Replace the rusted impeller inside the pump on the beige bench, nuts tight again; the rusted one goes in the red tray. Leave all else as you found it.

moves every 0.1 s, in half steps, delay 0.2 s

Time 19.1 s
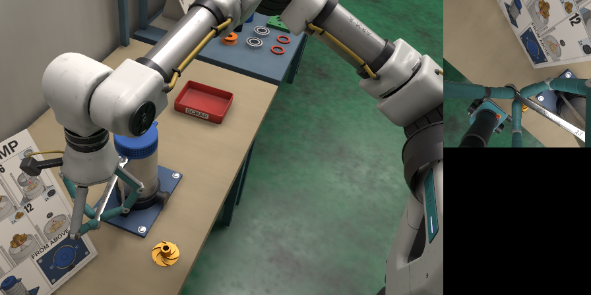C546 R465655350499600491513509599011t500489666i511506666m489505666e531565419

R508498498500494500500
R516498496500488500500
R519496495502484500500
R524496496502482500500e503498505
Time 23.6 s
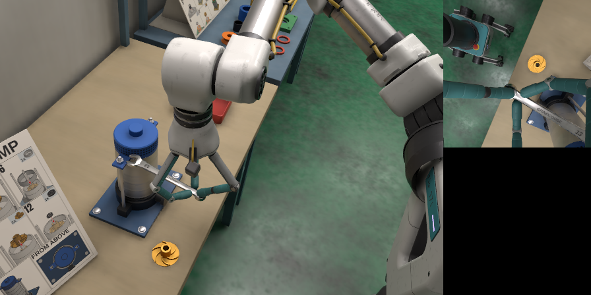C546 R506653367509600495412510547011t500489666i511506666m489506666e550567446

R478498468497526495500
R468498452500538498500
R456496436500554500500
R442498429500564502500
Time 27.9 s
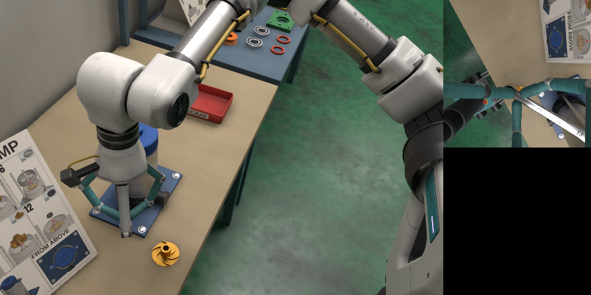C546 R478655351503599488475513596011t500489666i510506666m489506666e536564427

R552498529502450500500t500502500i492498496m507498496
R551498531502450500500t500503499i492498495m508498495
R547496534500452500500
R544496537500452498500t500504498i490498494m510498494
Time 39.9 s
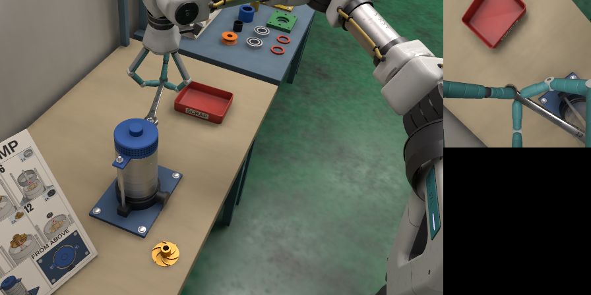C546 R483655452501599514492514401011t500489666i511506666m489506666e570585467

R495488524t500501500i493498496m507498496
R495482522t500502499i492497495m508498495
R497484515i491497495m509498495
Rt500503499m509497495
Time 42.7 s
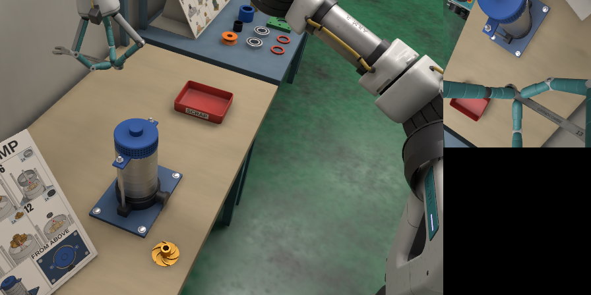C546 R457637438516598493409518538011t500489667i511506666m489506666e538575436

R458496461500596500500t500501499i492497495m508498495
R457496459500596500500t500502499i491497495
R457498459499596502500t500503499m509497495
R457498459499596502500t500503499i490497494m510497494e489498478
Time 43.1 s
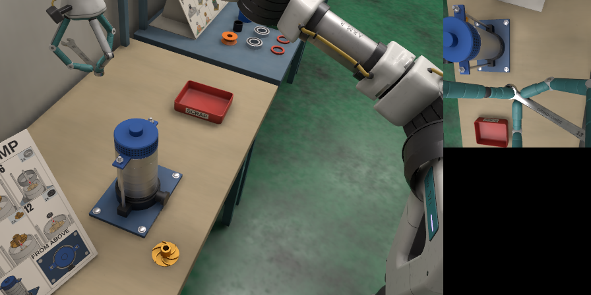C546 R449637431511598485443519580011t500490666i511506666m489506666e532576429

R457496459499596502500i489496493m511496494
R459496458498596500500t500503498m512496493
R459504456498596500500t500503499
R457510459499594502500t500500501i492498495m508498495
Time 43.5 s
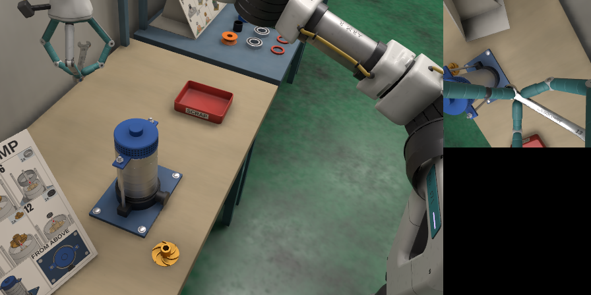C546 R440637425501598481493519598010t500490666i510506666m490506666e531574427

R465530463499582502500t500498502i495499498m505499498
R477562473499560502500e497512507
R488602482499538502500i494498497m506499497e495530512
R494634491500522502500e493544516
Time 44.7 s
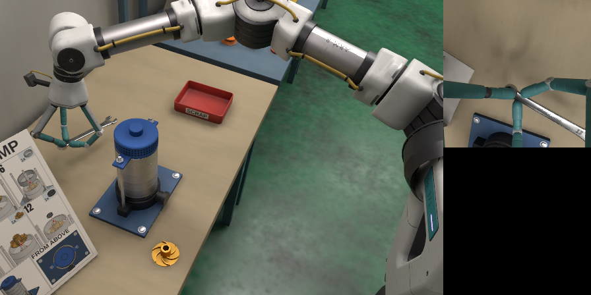C546 R430683417487598483560521577010t500490666i510506666m490506666e530590431

R503548497
R503542497
R503534497i494498496m506498496
R501518498t500501500i493498496m507498496
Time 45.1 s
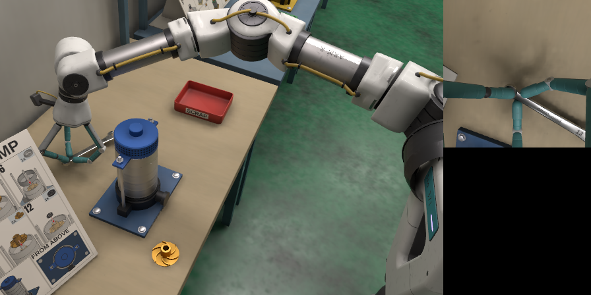C546 R430695416487598483560521577011t500489666i511506666m490506666e529597431

Ri492498496
Rt500503499m508498496
Rt500503498i491497495m509497495
Rt500504498i490497495m510497495
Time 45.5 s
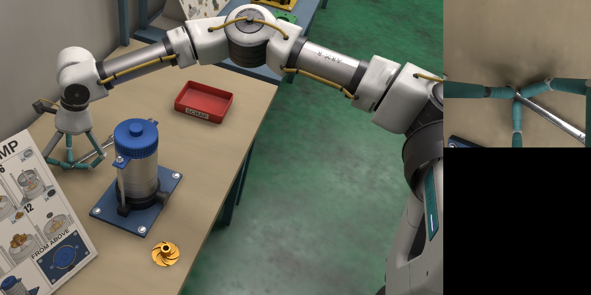C546 R430700416487598483560521577011t500489667i511506666m489506666e528600430

Rt500504498i489497494m510497494
Rt500502499i491497495m509497495
Rt500499501i495499497m505499497
R503496497
hold
Ri494499497
Rt500501499m506499497
Rt500502499i493498497m507498497
Rt500503498i492498496m508498496
Rt500502499i494498497m506498497
R504496499498500500500t500501500i498499499m502499499
R504496499496500501500t500499500i501500500m499500500
R504496499493500506500t500498500i501501500m499501500
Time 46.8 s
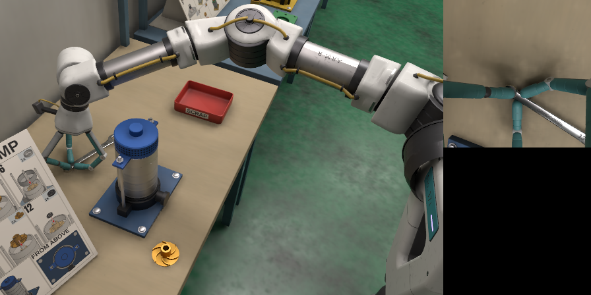C546 R430700416487598484560521577011t500489666i510506666m489506666e528600430

R503496497490500509500t500499500i500501500
R503496497488500511500t500499500i500501500
R502494500486500511500t500496500i503502500m497502500
R504494499488500509500t500490500i510505500m490505500
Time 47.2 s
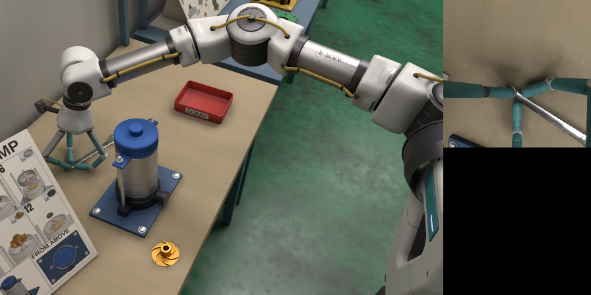C546 R430700416485597480560525576014t500488667i512507666m488507666e530600433

R502492500490502509500t500489501i510505501m490505501
R503494497493500506500i506503501m494503501
hold
hold
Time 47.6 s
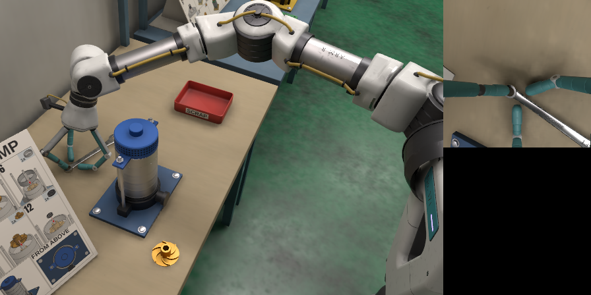C546 R430699416479594474558534574032t500478667i519511667m480511666e533601438

hold
R503474495e497488497
R503448495e504472501
R506416492e510454508
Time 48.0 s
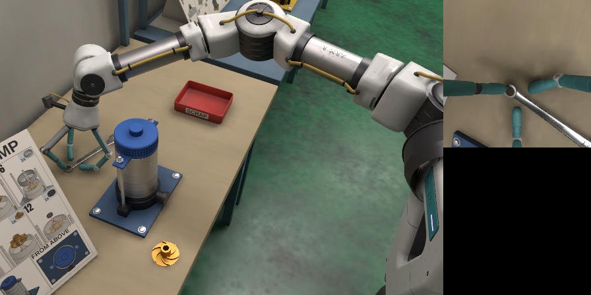C546 R430699416478593472558536573036t500476668i521512667m479512667e534600439

R514396489e515444513
R520374481e520432516
R526358478501498498500e528424514
R528346473e529420510
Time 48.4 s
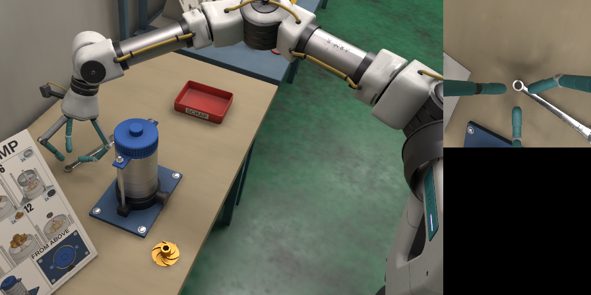C546 R431688415478593472558536573036t500476668i521512667m479512667e536594440

R530342472501496498500e528422506
R530342472e525426500
R532346470e528426495
R537358467501498498500
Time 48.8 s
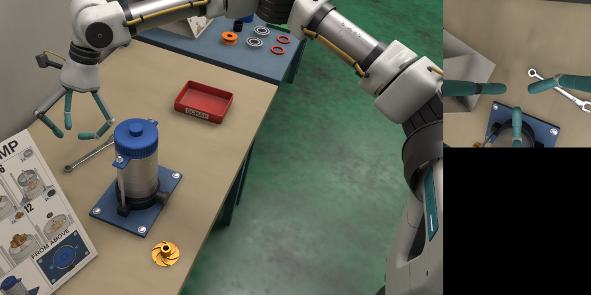C546 R435661411478594473557535574036t500476668i521512667m479512667e542576443

R547378456501496498500
R567414437503496497500
R586446420503494497500
R600470409503494497500e550456519
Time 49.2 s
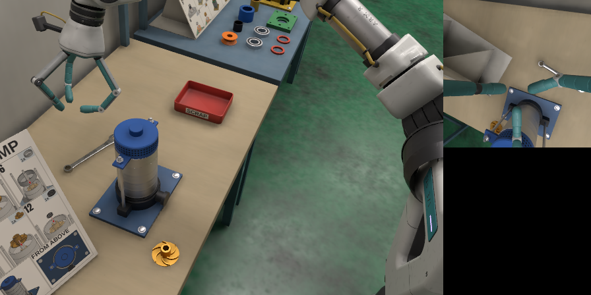C546 R441641407479594473556534575036t500476668i521512667m479512667e547567443

R602480410501494498500e547460518
R587488424501496498500
R566492441
R539496464501498498500
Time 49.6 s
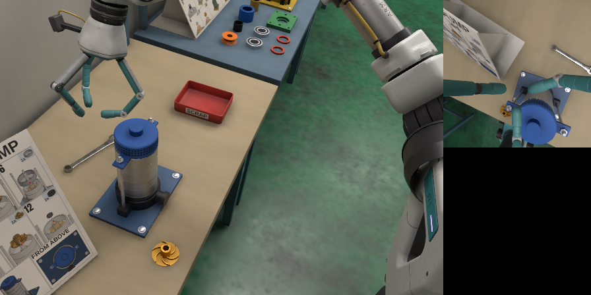C546 R455634393481595474554532578036t500476668i521512667m479512667e555559446

hold
R508498492500498498500
hold
hold
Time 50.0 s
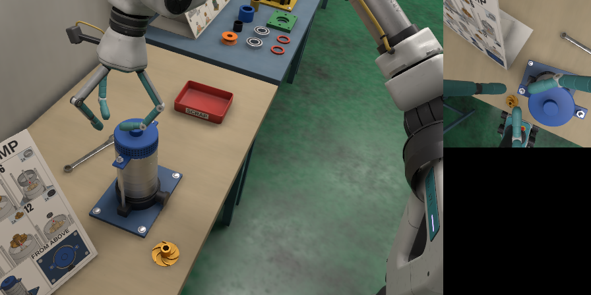C546 R464634386482595475554531578036t500476668i521512667m479512667e558555446

hold
Rt500504504i499500504m501500504
Rt500523516i495499520m505497520
Rt500548522i483495537m515491537
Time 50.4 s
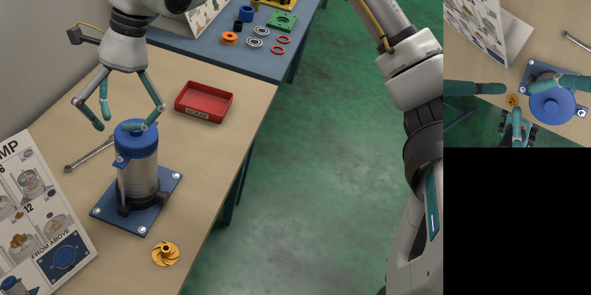C546 R464634386483595474554531579036t500476668i521512667m479512667e558556447

Rt500569513i478494536m519488536
Rt500576491i478493521m518488522
Rt500556482i487495507m511493507
Ri494498501
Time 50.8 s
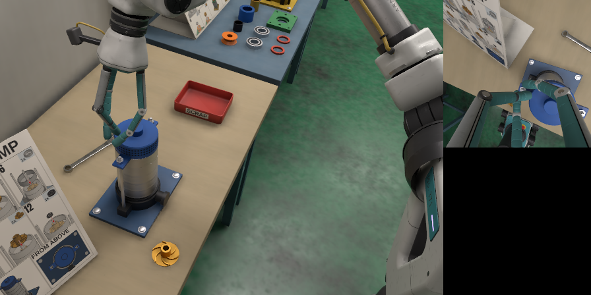C546 R464634386483595474554531579026t500536692i507510709m491505709e558556447

Rt500506496i498499499m503500498
Rt500481512i499497489m503501490
Rt500453523i506497466m497505468
Rt500436522i507497445m490509446
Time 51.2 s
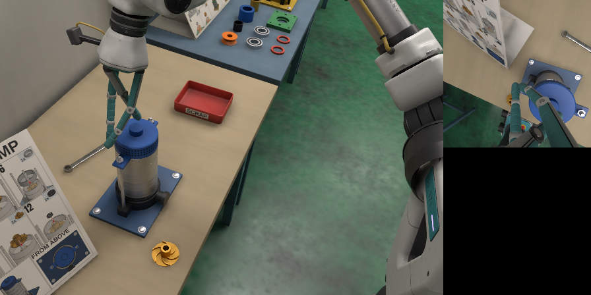C546 R464634386483595474554531579046t500576675i500509712m498498711e558556447

Rt500446512i513501451m485513448
hold
Ri502504487m497506485
Rt500493500i504502494m498502497
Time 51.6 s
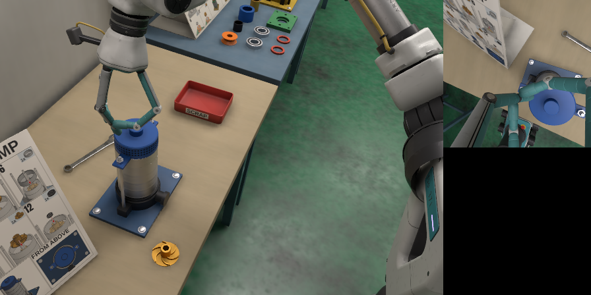C546 R464634386483595474554531579011t500513698i510505657m489504654e558556447

Rt500497500i502500494
R501506496m500501499
R501522496
R501540498
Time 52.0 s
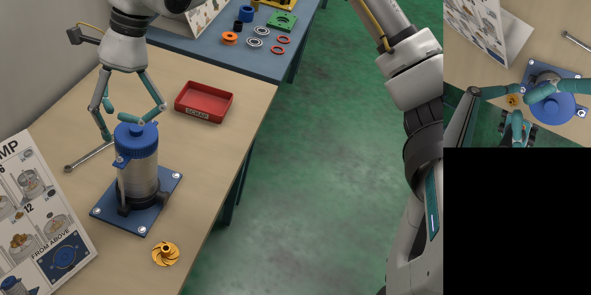C546 R464634386483595474554531579008t500500700i513508646m486508646e558556447

R503552497
R506552499
R507546496e495514505
R507532496
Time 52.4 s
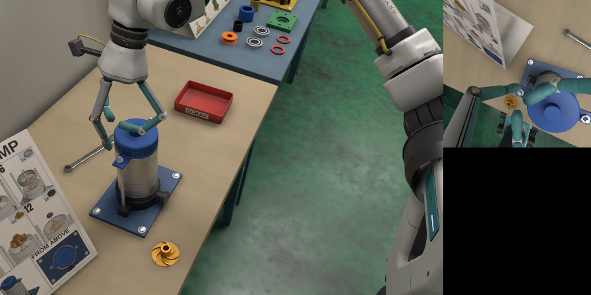C546 R464640386483595474554531579008t500500700i513508646m486508646e557558447

R505518497
hold
hold
hold
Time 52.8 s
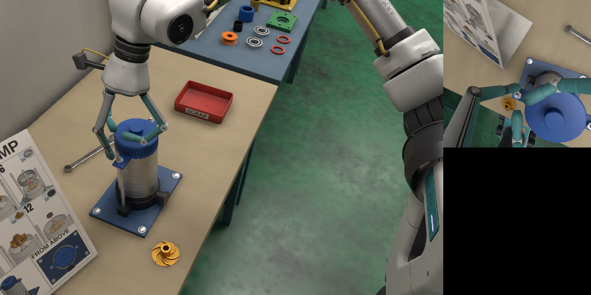C546 R465646386483595474554531579008t500500700i513508646m486508646e557559448

hold
hold
hold
R500498498
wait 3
R503502495
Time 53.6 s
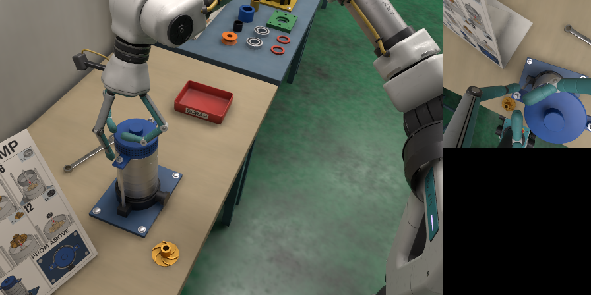C546 R465646386483595474554531579008t500500700i513508646m486508646e557559448

R507506496
R514508497
R520504497500498500500
R518500496500480500500
R511498495500460500500
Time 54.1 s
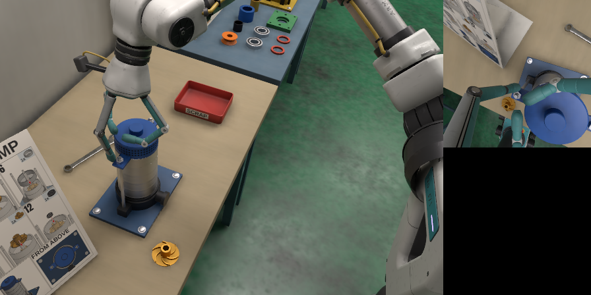C546 R466647386483595474553531579008t500500700i513508646m486508646e557559448

R508500492500444500500
R506500492500436498500t500504498
R509502494501434498500t500505498e470534493
R509502496501434498500t500506498e466530487
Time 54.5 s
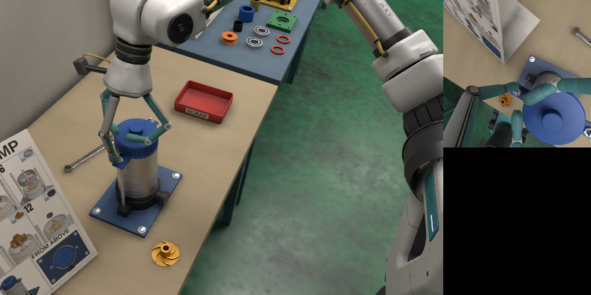C546 R467647385486595472539531586010t500497701i513508646m486508646e556562450

R510502498501434498500t500507498e468530487
R510502500500434498500t500508497e465528484
R509504502500434498500t500509497e467530483
R505504503500434500500t500509497
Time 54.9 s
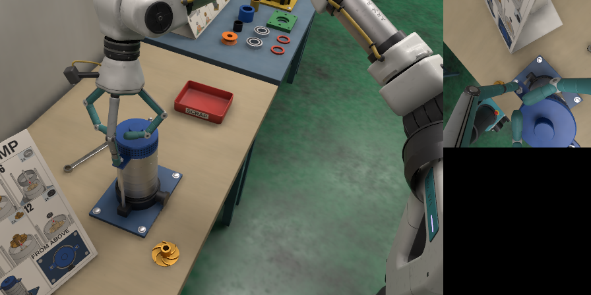C546 R468647384498595469505531595011t500496701i513508646m486508646e552567448

R503504505502434500500t500509497
R503504505502436500500t500509497
R514498505502454500500t500509497
R525492500502482500500t500509497
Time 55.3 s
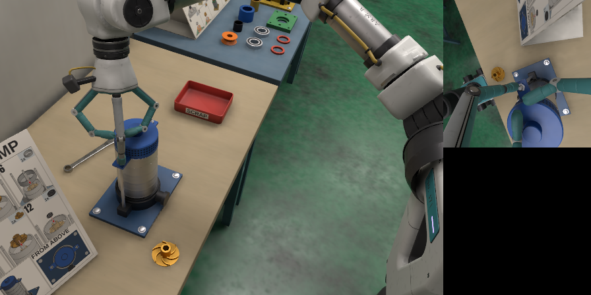C546 R470647384509595470471531590010t500498700i513508646m486508646e546571445

R518486481500532500500t500507498e524480515
R503482462500578500500t500500501e532462513
R479484464500610500500t500495502e531458509
R462492480500624500500t500493502e530454503
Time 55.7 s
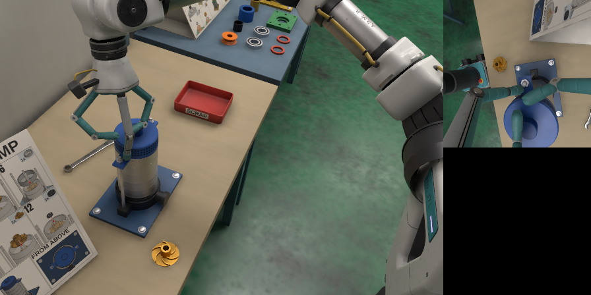C546 R472646385513595472459531586013t500507697i513508646m486508646e546571445

R465502510500628500500
R481510531498622500500
R497512530498588500500
R504512518499550502500
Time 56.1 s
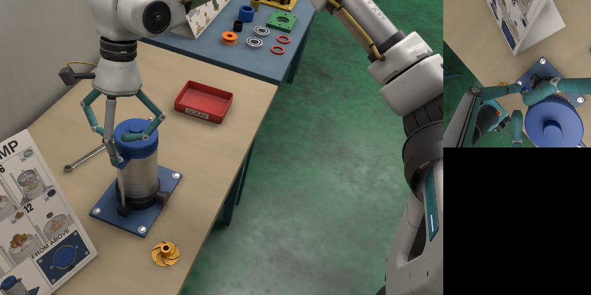C546 R466645381494595470520530593009t500501699i513508646m486508646e551563446

R513508503
R518504500500504500500
R518500496500480500500
R511500495500460500500t500501500e489522505
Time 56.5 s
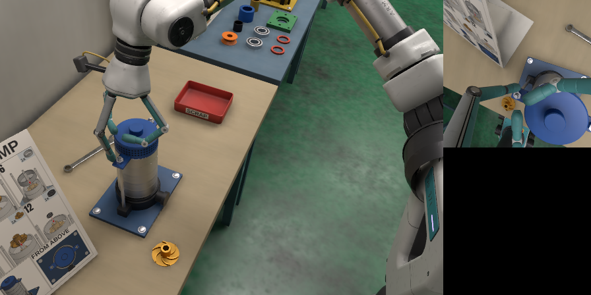C546 R466647386482595474553531579008t500500699i513508646m486508646e558559449

R507500494502444500500
R506500492501436498500t500504499
R508502492501434498500t500505499
R511502493500432498500t500506498
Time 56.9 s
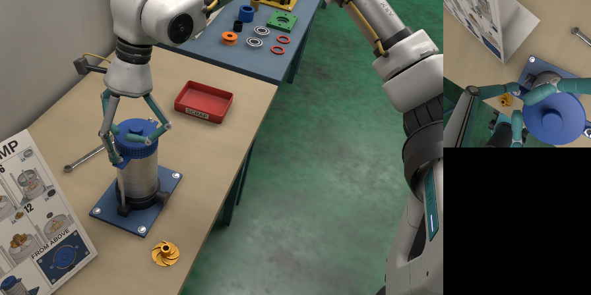C546 R467647386486595472540531586011t500496701i513508646m486508646e557562449

R510504498500432498500t500507498
R510504500500432498500e465528484
R509506502501434498500t500508498e464526480
R507506504501434498500t500508497e463524476
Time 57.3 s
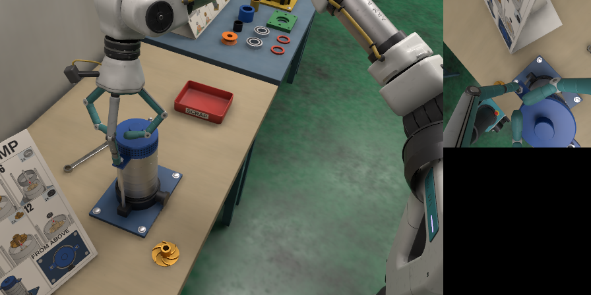C546 R468646384497595469505531595010t500497701i513508646m486508646e552567448

R503506505502434500500t500509497
R503504505500436500500
R515498505500454500500t500509497
R525492502501480498500t500510497
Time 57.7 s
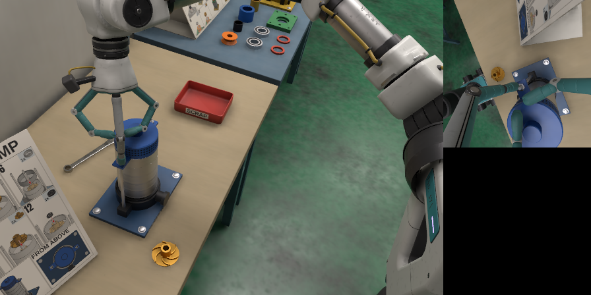C546 R470646384510595471467531589010t500497701i513508646m486508646e545571444

R521488483502530500500t500508497
R505482462500576500500t500501499e530468515
R481484461500610500500t500495502e531458509
R462490478500624500500t500493502e529452501
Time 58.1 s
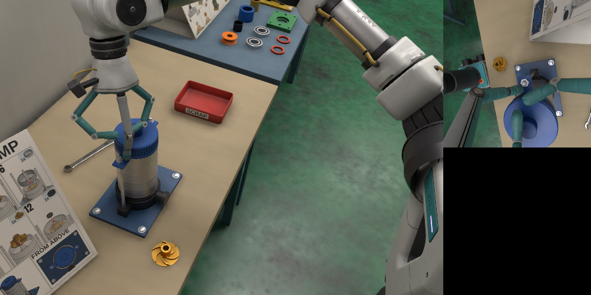C546 R472646385513595472459531586013t500507698i513508646m486508646e546571445

R463502509500628500500t500495502e539452507
R479510532498624500500e549454515
R495508532499590502500
hold
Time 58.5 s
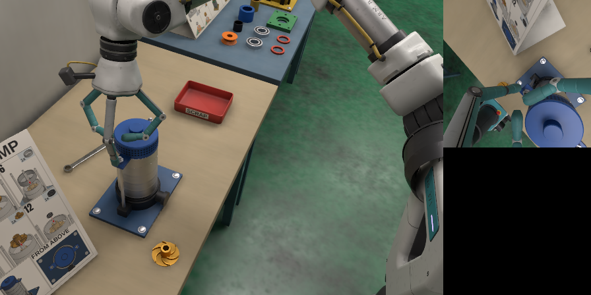C546 R467645381494595470519530593009t500501699i513508646m486508646e551563445

hold
R500500500500506500500
R501498498
hold
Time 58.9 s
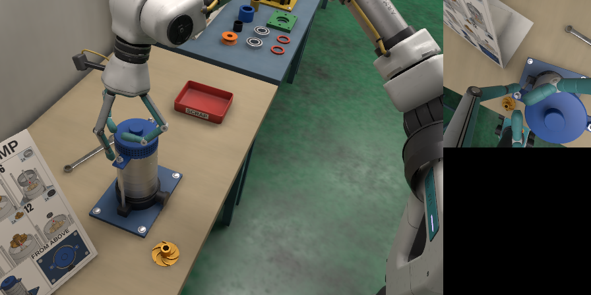C546 R465646386483595474553531579008t500500700i513508646m486508646e557558447

hold
R503502497
R505506497
R514508497
R520504497500496500500
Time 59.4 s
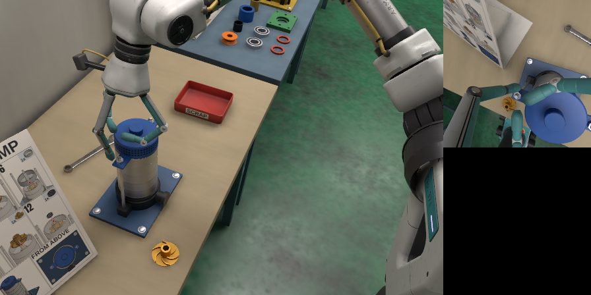C546 R465646386482595474554531578008t500500700i513508646m486508646e557558447

R516500496500480500500
R511498495500460500500
R508500492500444498500
R508500492500436498500t500504498e473534498
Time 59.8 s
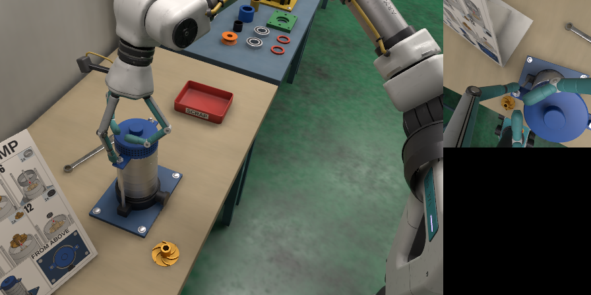C546 R467647386483595473549531581010t500497701i513508646m486508646e557560449

R510500491500434498500t500505498
R511500493502434500500t500507498
R510500498502434500500t500508497
R509502502500434500500t500509497
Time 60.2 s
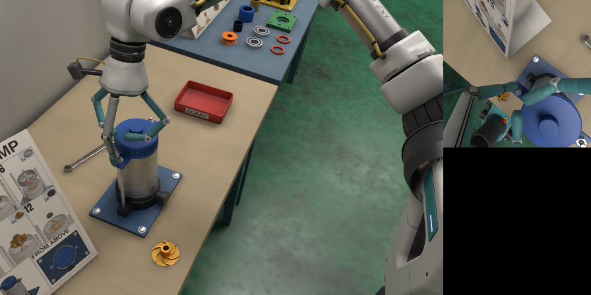C546 R467647385492595470523531592011t500495701i513508646m486508646e554564448

R505502505500434498500
R503502505500434498500t500510496
R502500508502434500500t500511496e461526474
R504500507502438500500t500512496e463518472
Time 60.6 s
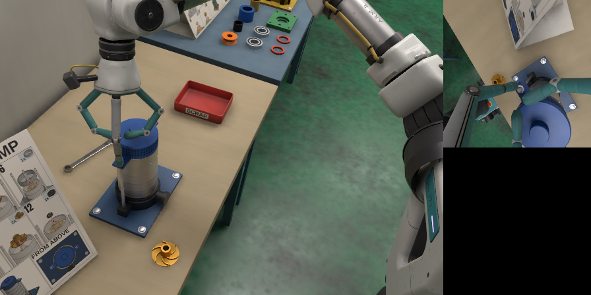C546 R469647384504595469488531594011t500496701i513508646m486508646e549569447

R514492507502454500500t500512495e486504485
R523486501500482500500t500513495
R516482482500530500500
R503482462500578500500
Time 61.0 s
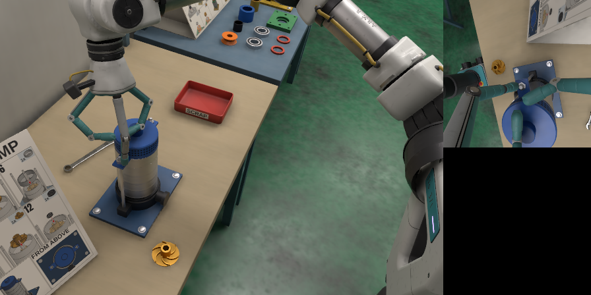C546 R471647385515595473455531584009t500501699i513508646m486508646e545571444

R481486463500610500500t500494503e531458509
R462492480500624500500t500492503e530454503
R465502510500628500500t500492503e541450509
R481510531500624500500e548452513
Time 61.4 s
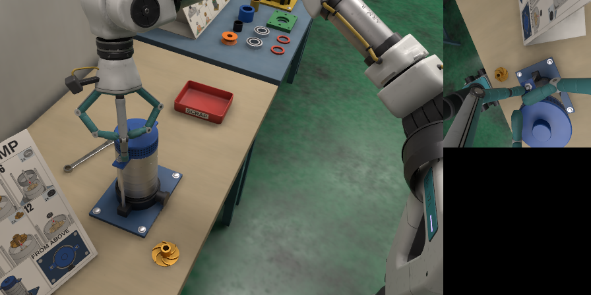C546 R471645381505595470485531594013t500508697i513508646m486508646e549567445

R495512530499590502500
R506512517499550502500
R514508505
R518504500500502500500
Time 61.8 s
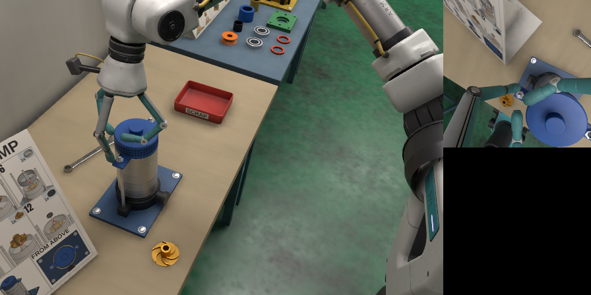C546 R465646385485595473547531583008t500500699i513508646m486508646e556559447

R516500496500480500500
R511500493500460500500
R508500492501444498500t500503499
R508500492501436498500
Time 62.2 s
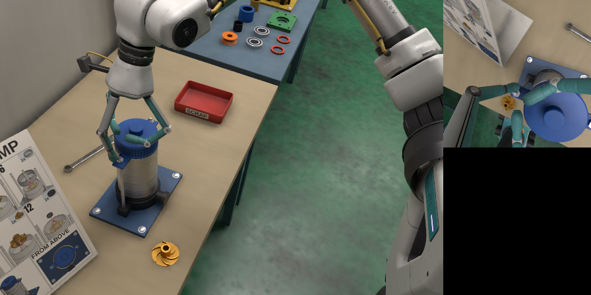C546 R467647386483595473549532581010t500497700i513508646m486508646e558559449

R510498491500434498500t500505498e470534495
R511500493500434498500t500506498
R510498498500432500500t500508497
R511500502500432500500t500509497
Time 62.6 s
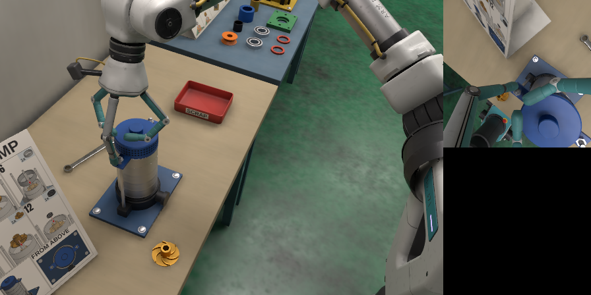C546 R467647385492595470523531592011t500495701i513508646m486508646e554564448

R507500504500432500500t500510497
R505498505500434500500t500511496
R504498507502434500500t500511496e463522474
R504498507501438498500t500512495e464520471
